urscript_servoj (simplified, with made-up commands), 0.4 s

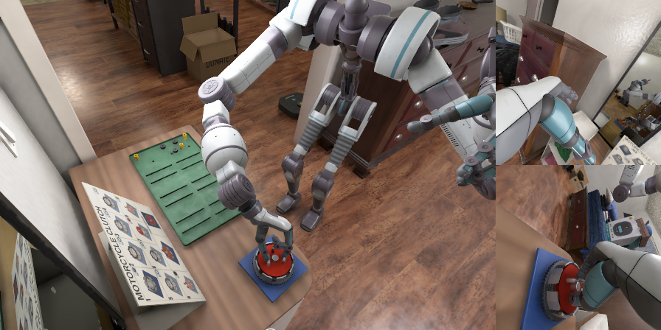R joints 87 14 -75 73 103 -55 -108, 754 213 73, 40 45 -80, -73 68 2, 21, tips 21 29 153, 23 84 153, 9 55 87. L joints 47 56 24 138 52 -91 94, 598 407 557, 67 -50 -54, -64 -76 -9, 119, tips 21 13 152, 30 -130 154, 6 -130 154. Torso joints 448. Base. Camera 1135 363 899, -54 -41 -73, -64 76 5
right: servoj([1.5257, 0.2530, -1.3057, 1.2796, 1.7908, -0.9554, -1.8928])
right: rq_move(211)
right: set_thumb([0.021, 0.029, 0.153])
right: set_index([0.023, 0.084, 0.153])
right: set_middle([0.009, 0.055, 0.087])
left: servoj([0.8224, 0.9840, 0.4214, 2.4059, 0.9061, -1.5888, 1.6348])
left: rq_move(0)
left: set_thumb([0.021, 0.013, 0.152])
left: set_index([0.030, -0.130, 0.154])
left: set_middle([0.006, -0.130, 0.154])
set_torso([0.448])
set_base([0.000, 0.000, 0.0000])

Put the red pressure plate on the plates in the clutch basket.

right: servoj([1.5665, 0.3458, -1.3044, 1.4311, 1.7606, -0.9281, -1.7420])
right: rq_move(222)
right: set_thumb([0.021, 0.032, 0.153])
right: set_index([0.023, 0.081, 0.155])
right: set_middle([0.009, 0.055, 0.093])
left: servoj([0.8222, 0.9841, 0.4196, 2.4078, 0.9048, -1.5895, 1.6364])
set_base([0.000, 0.000, 0.0001])
